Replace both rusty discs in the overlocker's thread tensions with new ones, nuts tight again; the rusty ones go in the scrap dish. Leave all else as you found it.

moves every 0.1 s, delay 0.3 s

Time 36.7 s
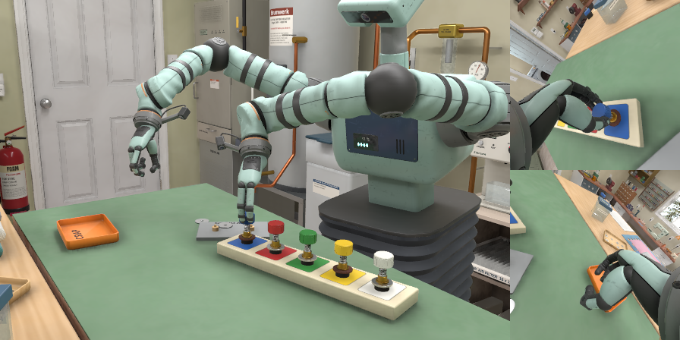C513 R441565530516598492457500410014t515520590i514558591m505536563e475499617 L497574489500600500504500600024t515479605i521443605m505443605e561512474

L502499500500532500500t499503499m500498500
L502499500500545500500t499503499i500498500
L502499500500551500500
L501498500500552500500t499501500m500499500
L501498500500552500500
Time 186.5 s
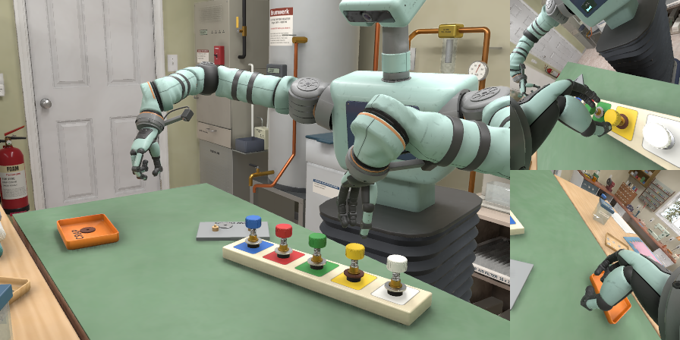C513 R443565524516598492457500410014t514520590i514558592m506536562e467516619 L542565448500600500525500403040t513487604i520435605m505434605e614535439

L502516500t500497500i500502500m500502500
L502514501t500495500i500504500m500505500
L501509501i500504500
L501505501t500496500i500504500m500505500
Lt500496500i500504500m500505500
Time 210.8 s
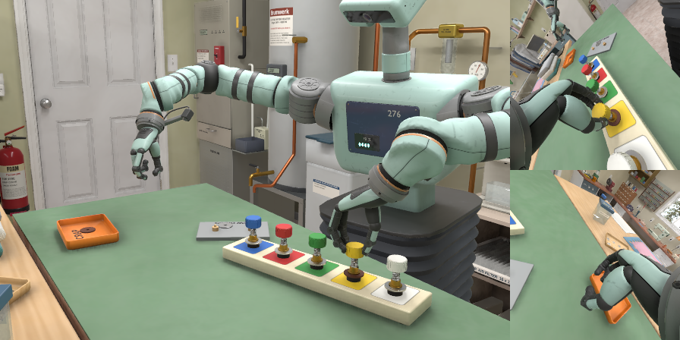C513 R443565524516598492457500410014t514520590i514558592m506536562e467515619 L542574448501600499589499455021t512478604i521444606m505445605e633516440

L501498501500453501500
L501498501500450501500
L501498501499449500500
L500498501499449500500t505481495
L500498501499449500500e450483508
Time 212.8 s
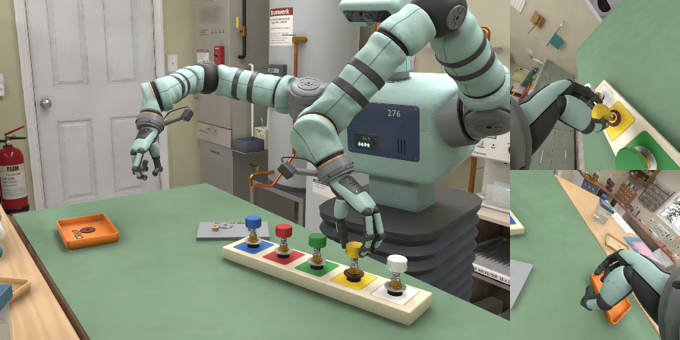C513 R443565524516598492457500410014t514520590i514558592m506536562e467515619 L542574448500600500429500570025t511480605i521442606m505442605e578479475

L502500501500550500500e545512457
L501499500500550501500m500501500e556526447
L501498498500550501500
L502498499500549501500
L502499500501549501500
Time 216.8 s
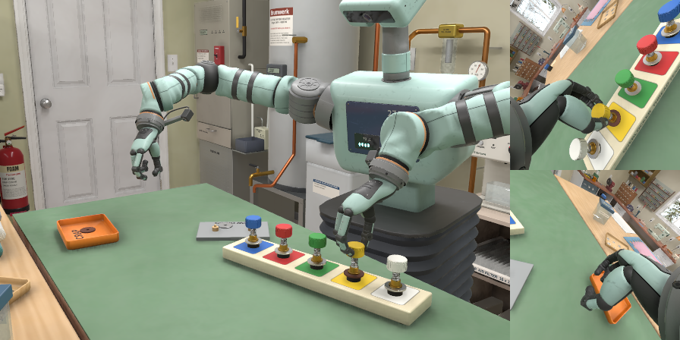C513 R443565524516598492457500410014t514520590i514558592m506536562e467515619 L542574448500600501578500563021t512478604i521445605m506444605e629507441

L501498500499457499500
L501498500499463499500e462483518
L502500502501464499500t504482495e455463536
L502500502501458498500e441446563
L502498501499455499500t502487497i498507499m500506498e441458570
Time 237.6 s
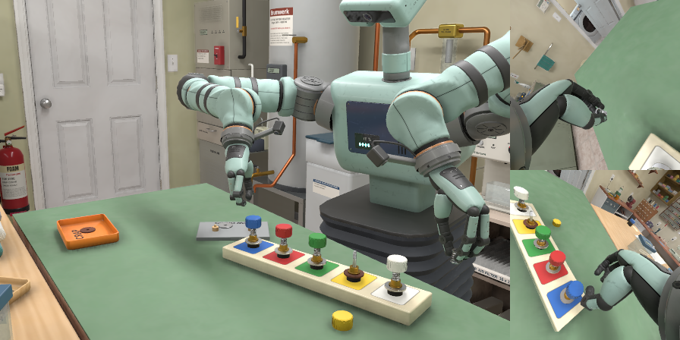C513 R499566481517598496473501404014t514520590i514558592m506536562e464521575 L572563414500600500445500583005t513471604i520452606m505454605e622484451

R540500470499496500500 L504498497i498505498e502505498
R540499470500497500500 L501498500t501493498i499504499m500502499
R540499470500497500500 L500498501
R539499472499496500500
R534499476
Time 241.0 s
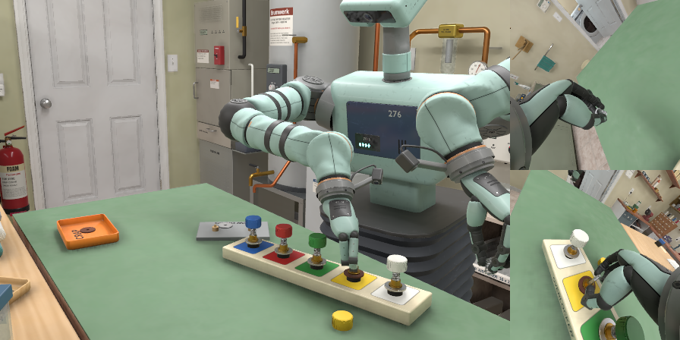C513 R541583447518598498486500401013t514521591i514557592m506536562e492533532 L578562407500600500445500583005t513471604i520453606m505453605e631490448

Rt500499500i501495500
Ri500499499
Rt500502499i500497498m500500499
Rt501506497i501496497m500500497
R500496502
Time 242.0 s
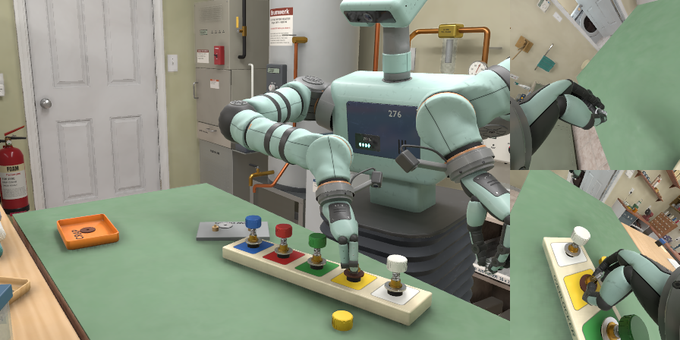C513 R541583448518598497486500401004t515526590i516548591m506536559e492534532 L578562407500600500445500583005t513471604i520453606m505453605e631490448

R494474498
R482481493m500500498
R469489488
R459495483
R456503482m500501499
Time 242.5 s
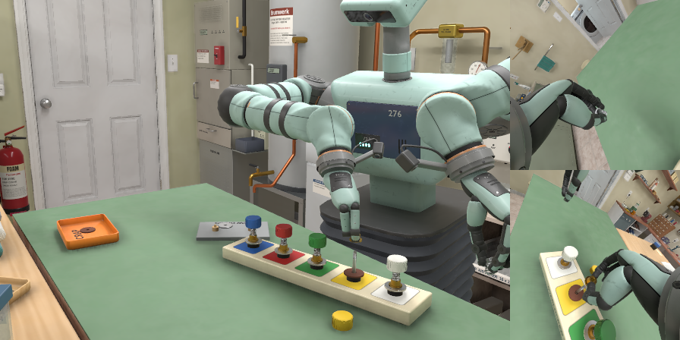C513 R541570447518598497486500401003t515526590i516548592m506537555e492524532 L578562407500600500445500583005t513471604i520453606m505453605e631490448

R458512483
R467525487
R482538493
R493542498
R499537501
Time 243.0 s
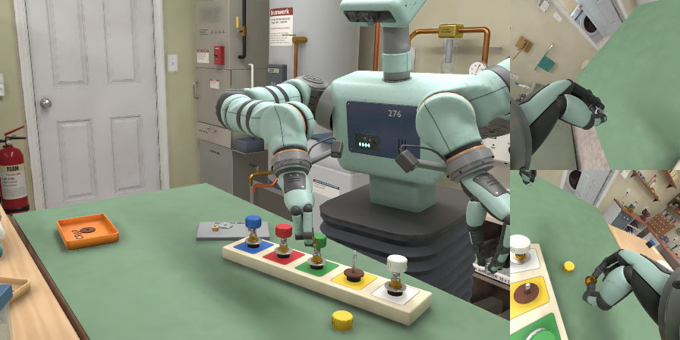C513 R520570437518598498486501401004t515526590i516548592m506537553e491528532 L578562407500600500445500583005t513471604i520453606m505453605e631490448

R500528502 Li499506498m500502500
R501518502
R500511502
R500507502
R501504502t500503499i500497499
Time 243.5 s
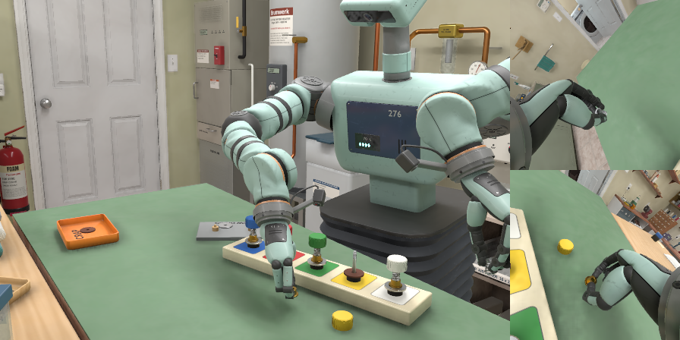C513 R515590435518598498486500401004t515526590i516548592m506537553e494540532 L578562407500600500445500583005t513471604i520453606m505453605e631490448

R501501502t500500499i500499500
Rt500499500i500501500
R500499502t500498500i500502500
Rt500497500i500502499
Rt500497500i500503500
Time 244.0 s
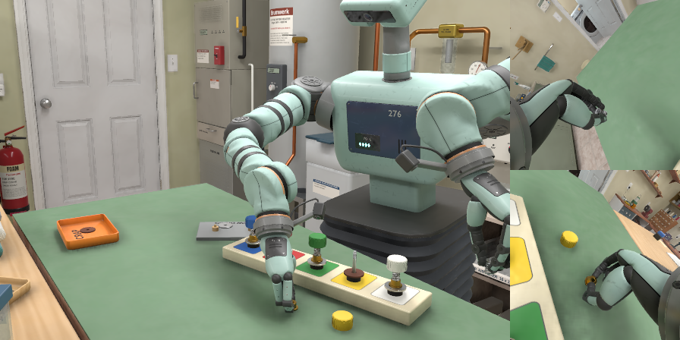C513 R515595435518598497486500401004t515526590i516548592m506537553e495543532 L578562407500600500445500583005t513471604i520453606m505453606e631490448

Rt499494501i499509500m500499503
Ri499508500m500500505
R500494502t499495500
R500489502m500500505
R500480502t500500499i499500500m500500504e498487498
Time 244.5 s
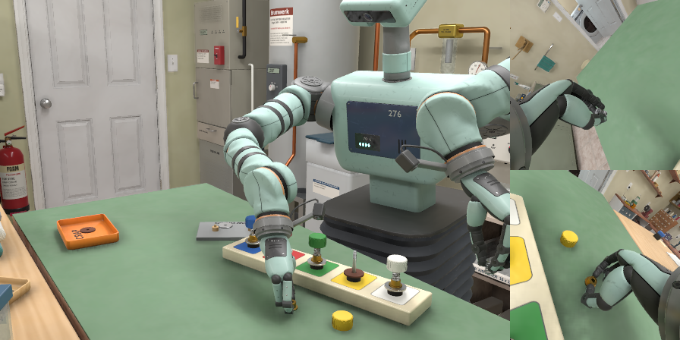C513 R515595435518598497486500401009t515523590i516552592m506537553e495543532 L578562407500600500445500583005t513471604i520453606m505453606e631490448

R500469502t500503500m499499504
R501461503
R503457503t500501500i500502500
R510459506t499494500i499507500
R520464511
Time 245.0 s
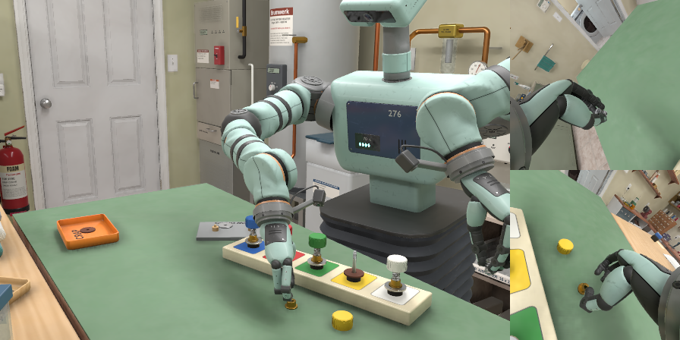C513 R514587435518598497486500401017t514518590i514558592m506537561e493538532 L578562407500600500445500583005t513471604i520453606m505453606e631490448

R531475516
R541488521
R541496521t500499500
R537499519
R528499515
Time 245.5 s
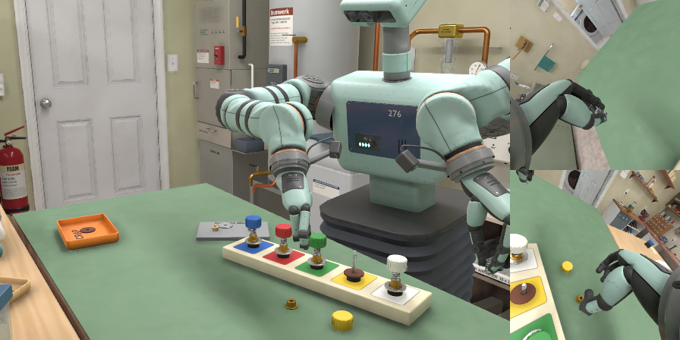C513 R523568439518598497486500401023t513514590i513565592m505536562e491527533 L578562407500600500445500583005t513471604i520453606m505453606e631490448

R517498510
R509499506
R504499504 Lm500503498
R502498503
hold
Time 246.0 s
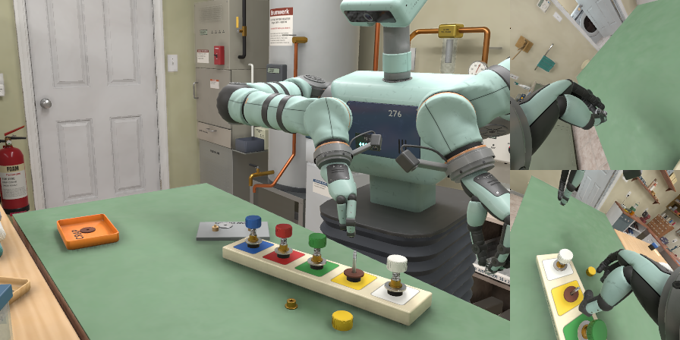C513 R540567447518598497485500401024t513513590i513565592m505536562e491524532 L578562407500600500445500583005t513471604i520453606m505453606e631490448

hold
hold
hold
R500503501e502500498
R500509500
R500515500
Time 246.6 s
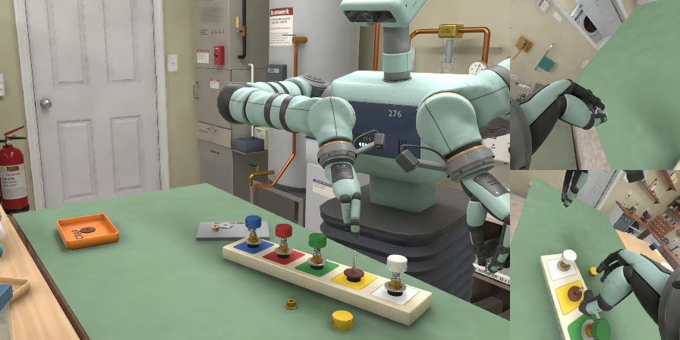C513 R542567448518598497486500401024t513513590i513565592m505536562e492523532 L578562407500600500445500583005t513471604i520453606m505453605e631490448

R500521501
R500525502
R500525502
R500521502
R500516502t500502500i500497500
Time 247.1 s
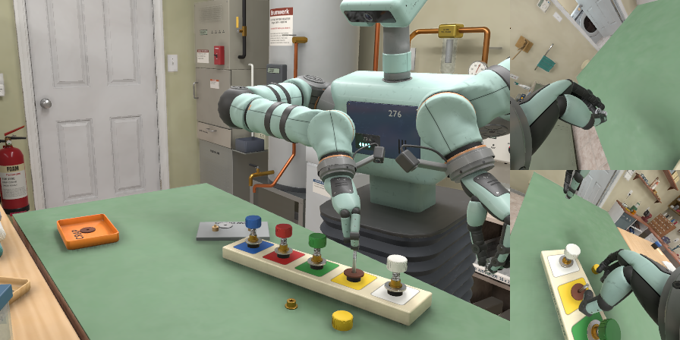C513 R542575447518598498486500401024t513513590i513565592m505536562e492527532 L578562407500600500445500583005t513471604i520453606m505453605e631490448

R500510501t501504500i501495500
R500507501t501504500i501495500
R500503502t501503500i501495500
R500500502t500502500i500495500
Rt500502500i500495500
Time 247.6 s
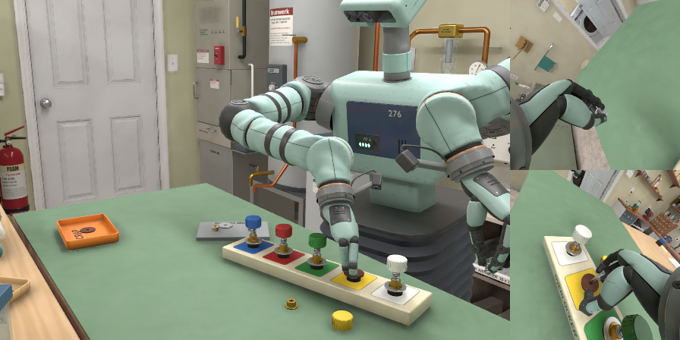C513 R542585448518598498486500401023t513514590i513564592m505536562e493534532 L578562407500600500445500583005t513471604i520453606m505453605e631490448

Rt499498500i500499499
Rt500501499i501497498m501500499
Rt500503499i501496498m501500497
hold
R500495502t500504499m500500497
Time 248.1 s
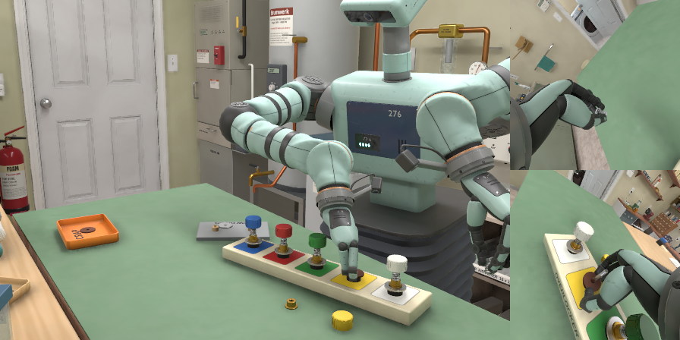C513 R542587448518598497486500401017t514517591i514558592m505536562e493535532 L578562407500600500445500583005t513471604i520453606m505453605e631490448

R500489502t500503499i500496499m500500497
R500481501i500495499
R500473501t500503499i501494498m500500497
R501469501
R500469501
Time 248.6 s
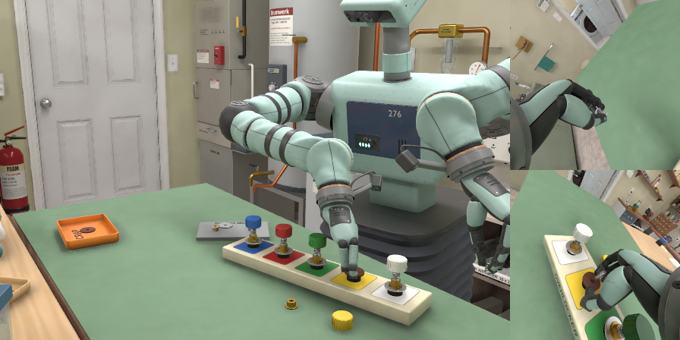C513 R542586448518598497486500401015t514519590i514557592m506536559e492534532 L578562407500600500445500583005t513471604i520453606m505453605e631490448

R495473504m500500498
R487479508
R476486513500501500500
R465493518m500501499
R457497522500502500500
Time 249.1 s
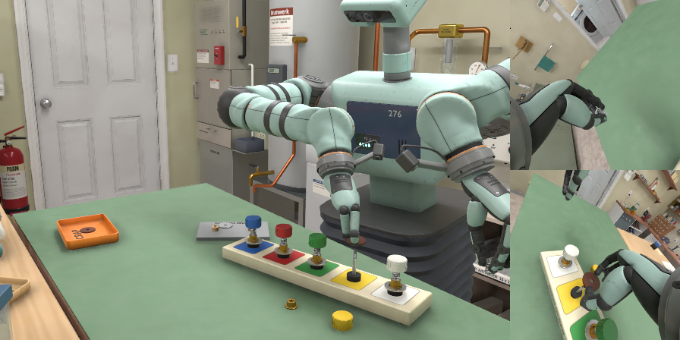C513 R541571448518598497486500401015t514519591i514558592m506536555e491525532 L578562407500600500445500583005t513471604i520453606m505453605e631490448

R453499524
R452499525501502500500
R452498525501502500500e477498534
R452498525500502500500
R451499525500502500500
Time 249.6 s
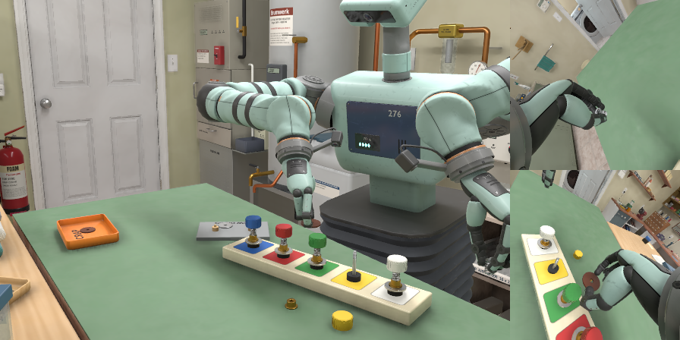C513 R521567457518598496483499401016t514519591i514558592m506537553e478524546 L578562407500600500445500583005t513471604i520453606m505453605e631490448

R451499525501502500500
R451498524500503500500
R451498524500503501500
R451499525
R452499525500502500500
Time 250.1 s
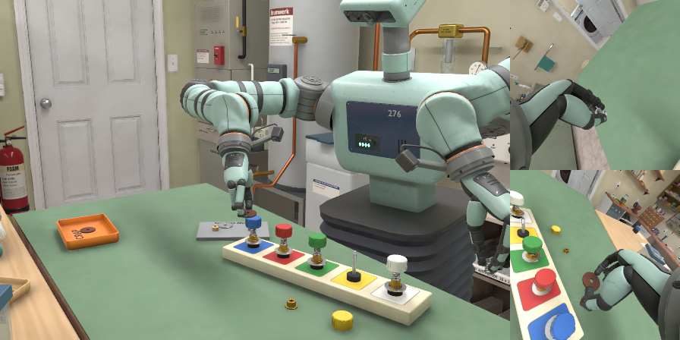C513 R494567470518598496479500402016t514519591i514558592m506537553e466524565 L578562407500600500445500583005t513471604i520453606m505453605e631490448

R452499524500503500500
R452498524
R452498524501502500500
R452498524500503500500
R452499524
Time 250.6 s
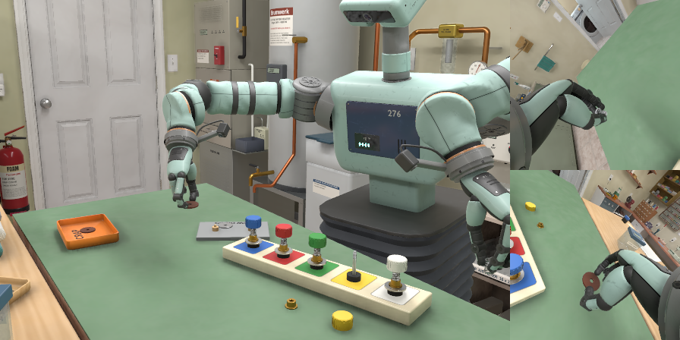C513 R467567483517598495475500403016t514519591i514558592m506537553e462525582 L578562407500600500445500583005t513471604i520453606m505453605e631490448

R452499525500502501500
R452498524501503501500
R452499524
R453499524500502500500
R456506523500502500500
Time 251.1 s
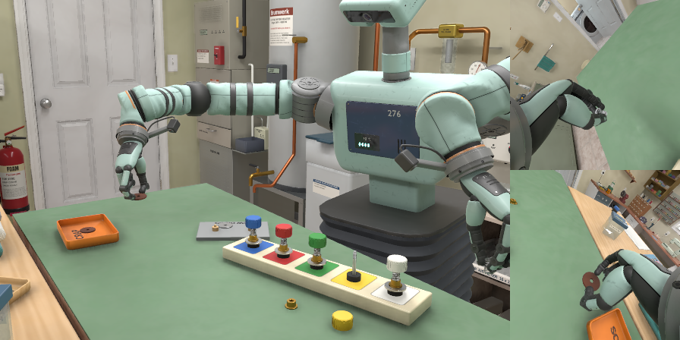C513 R439567496517598494471500404016t514519591i514558592m506537553e461527591 L578562407500600500445500583005t513471604i520453606m505453605e631490448

R460517521500502501500
R472527514500502501500 Lt502493498m500502499
R487534507e502515487
R497531502
R501519501
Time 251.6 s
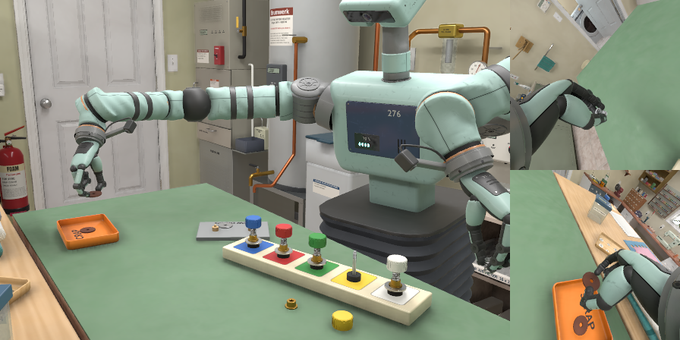C513 R414571509518598494468500405016t514519591i514558592m506537553e461531588 L578562407500600500445500583005t513471604i520453606m505453605e631490448

R502510501
R502503500
hold
hold
hold
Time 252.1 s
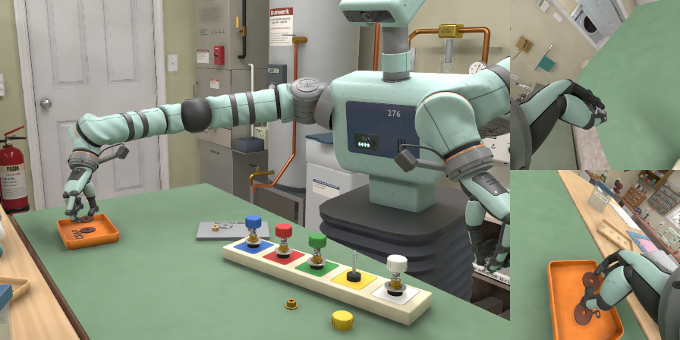C513 R410585510517598494467500406016t514519591i514558592m506537553e462537585 L578562407500600500445500583005t513471604i520453606m505453605e631490448

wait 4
R502498500
R503498500
hold
hold
R502499501
R502504501
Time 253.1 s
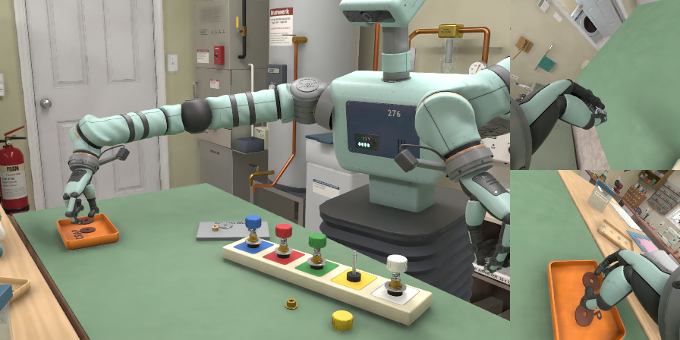C513 R410585510517598494467500406016t514519591i514558592m506537553e462538585 L578562407500600500445500583005t513471604i520453606m505453605e631490448

R501510501
R501513501
R502514501
R502511501
R502507501t500502499i501496499m500501499
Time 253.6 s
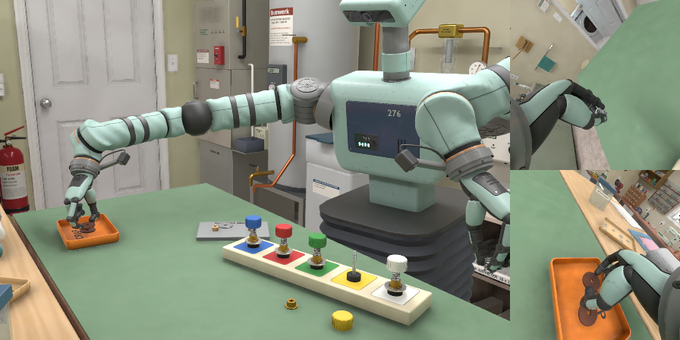C513 R410589510517598494467500406016t514519591i514558592m506537553e463539584 L578562407500600500445500583005t513471604i520453606m505453605e631490448

R502503501t500501500i500499500m500500499
Rt500499500i500501500m500499500
Rt500498500i500501500m500499501
Rt500497500i500502500
Rt499497500i499503500
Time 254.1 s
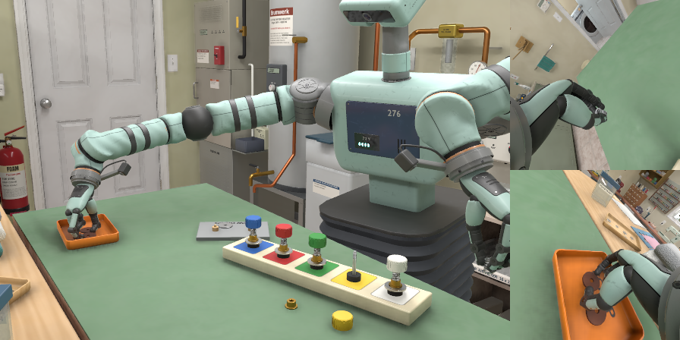C513 R410594510517598494467500406016t514519591i515558592m506538553e463542584 L578562407500600500445500583005t513471604i520453606m505453605e631490448

R501498501t499496500i499505500m500500503
Rt499498499i499504499m500500505
R502497501m500500505
R502491501m500500505
R502484501m500500504
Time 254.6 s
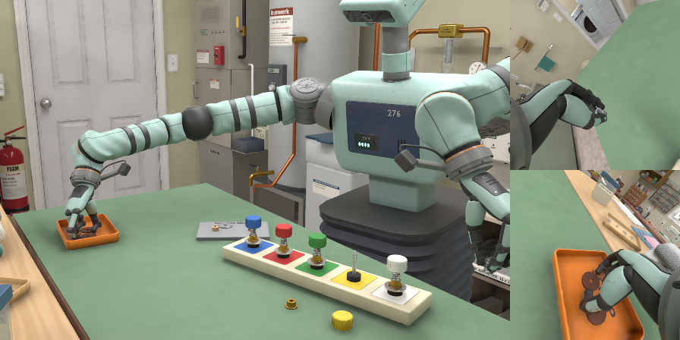C513 R410594510517598494467500406022t513515591i514562592m506537555e463542584 L578562407500600500445500583005t513471604i520453606m505453605e631490448

R507475502500499501500
R516469504500497501500t500497500i500503500
R530476507500494501500m500500501
R544487510501492501500e499487534
R552494512501490500500e501487534
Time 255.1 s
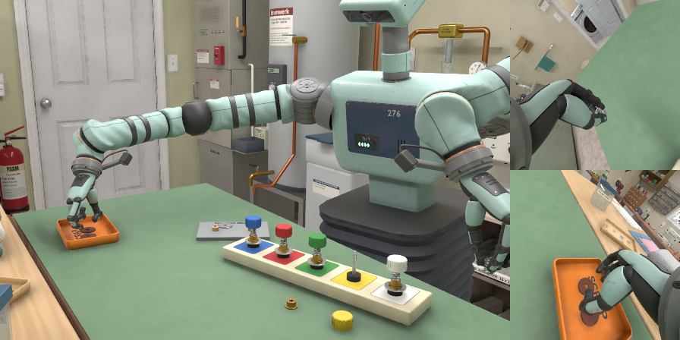C513 R412586511516599494468500405023t513514590i513564591m506537562e462539586 L578562407500600500445500583005t513471604i520453606m505453605e631490448

R556497512500489500500
R557499511500489501500
R556499512500489501500
R556499512500489500500
R556498511500488500500
